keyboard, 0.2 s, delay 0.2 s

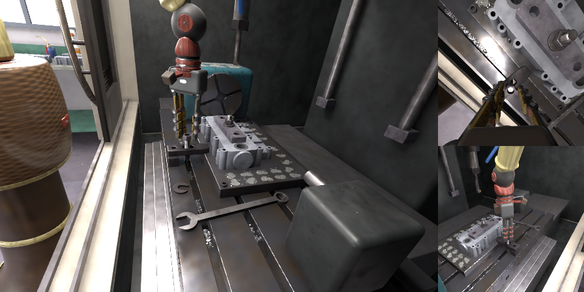R -71 260 567, 0 100 0, 92 0 -40, 33. Camera 359, 4 47 88, 100 -8 0

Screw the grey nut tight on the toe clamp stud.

> a1 f1 s1 q25 x16
